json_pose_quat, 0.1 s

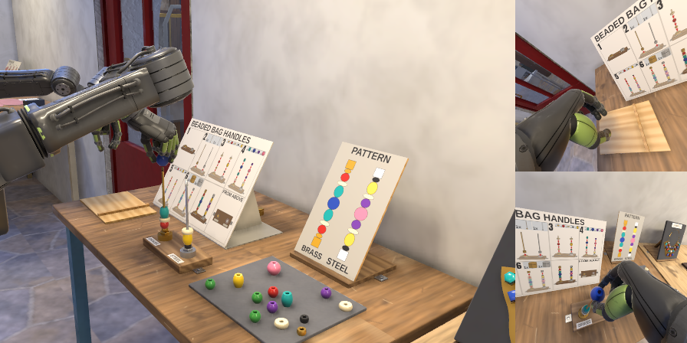R 504 6 238, 20 23 -95, 74 -67 -1, 14, tips 15 27 124, 15 67 125, 7 45 64, -10 43 57, -21 42 52. L 522 332 207, 1 0 -100, -99 -17 -1, 25, tips 15 -27 125, 23 -67 125, 6 -66 126, -10 -40 66, -21 -39 60. Base. Camera -145 -1018 547, 66 70 -27, 73 -69 2
{"right": {"position": [0.504, 0.006, 0.238], "rotation": [0.064, -0.905, -0.399, -0.137], "gripper": 0.014, "thumb": [0.015, 0.027, 0.124], "index": [0.015, 0.067, 0.125], "middle": [0.007, 0.045, 0.064], "ring": [-0.010, 0.043, 0.057], "little": [-0.021, 0.042, 0.052]}, "left": {"position": [0.522, 0.332, 0.207], "rotation": [0.002, -0.765, 0.644, -0.004], "gripper": 0.025, "thumb": [0.015, -0.027, 0.125], "index": [0.023, -0.067, 0.125], "middle": [0.006, -0.066, 0.126], "ring": [-0.010, -0.040, 0.066], "little": [-0.021, -0.039, 0.060]}, "base": [0.000, 0.000, 0.000]}

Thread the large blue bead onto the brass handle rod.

{"right": {"position": [0.504, 0.006, 0.231], "gripper": 0.000, "thumb": [0.015, 0.034, 0.122], "index": [0.016, 0.059, 0.123], "little": [-0.021, 0.041, 0.052]}, "left": {"position": [0.522, 0.331, 0.207], "middle": [0.006, -0.067, 0.125], "little": [-0.021, -0.039, 0.059]}}
